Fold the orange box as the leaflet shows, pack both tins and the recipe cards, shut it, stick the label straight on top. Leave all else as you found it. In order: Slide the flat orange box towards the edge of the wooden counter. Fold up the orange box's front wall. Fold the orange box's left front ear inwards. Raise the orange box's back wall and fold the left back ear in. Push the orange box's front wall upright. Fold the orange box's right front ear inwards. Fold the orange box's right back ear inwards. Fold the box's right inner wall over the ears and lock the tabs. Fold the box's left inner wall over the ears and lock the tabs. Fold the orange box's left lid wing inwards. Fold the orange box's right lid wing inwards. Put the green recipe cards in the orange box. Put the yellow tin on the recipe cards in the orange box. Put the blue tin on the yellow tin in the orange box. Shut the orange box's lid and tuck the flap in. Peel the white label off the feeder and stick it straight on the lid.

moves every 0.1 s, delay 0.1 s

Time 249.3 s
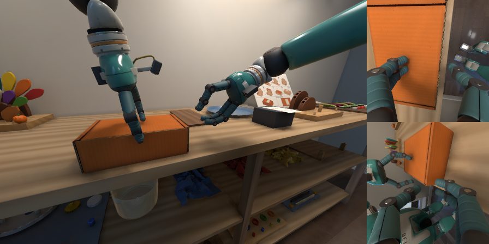C517 R517518332419556483548580536029t500477645i512522646m488523646e598462279 L474524317512598518535513407084t500551645i512451647m488449646e409437272 E500517

L500509501498500499500
hold
L499509502m500498501
R500501502 Lm500499501
hold
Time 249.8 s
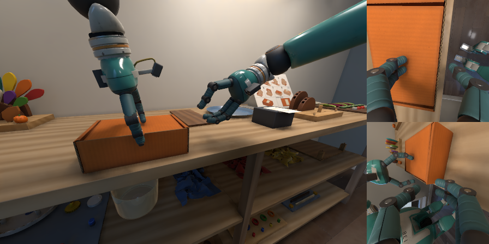C517 R518518332419556482548580536029t500476646i512522646m488523646e598462280 L474525317512597519535514407085t500551645i512450647m488448645e409437272 E500517

Lm500499502
hold
Lm500499502
Lm500500502
R499500502
R499500503
Lm500500503
hold
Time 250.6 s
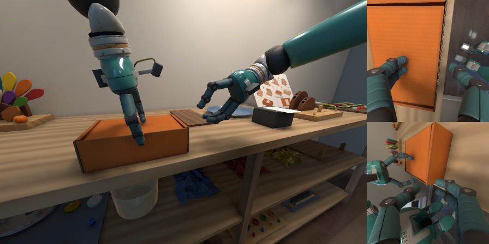C517 R518518332419556483548580536029t500476646i512522646m488523646e598462280 L474525317512597519535514407085t500551645i512450647m488449646e409437272 E500517

hold
Lm500500502
L500507501t500495500i500505500m500508499
L499502501m500510496
L499494501i500505500
L500484500t500498500i500505497m500507499
L501480500i500505496m500503499e499491495
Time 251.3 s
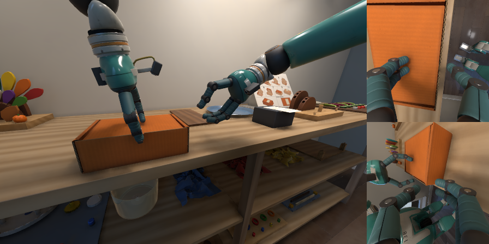C517 R518518332419556482548580536029t500476646i512522646m488523646e598462279 L474522317512598517535512407074t500547645i512455647m488458643e408436270 E500517

L500485500t500499500m500501499e501492496
L500492501t500497498i500501498
L500496501t500496496
L500501500t500495501i500503500m500503500
Lt500499498i500499500m500499500
